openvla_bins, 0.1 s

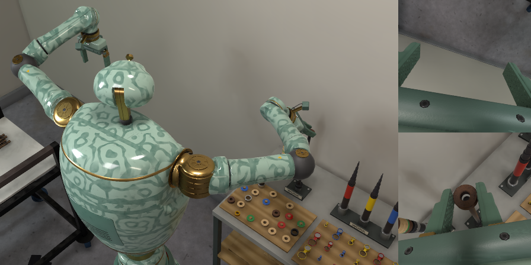R 416 -7 1704, 75 34 56, 22 67 -71, 30. L -411 -276 1821, 1 72 69, -84 -37 40, 110. Base. Camera 1536, -1 -72 -69

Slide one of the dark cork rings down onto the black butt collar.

127 128 128 128 128 128 49 128 128 128 128 128 128 255 128 128 128
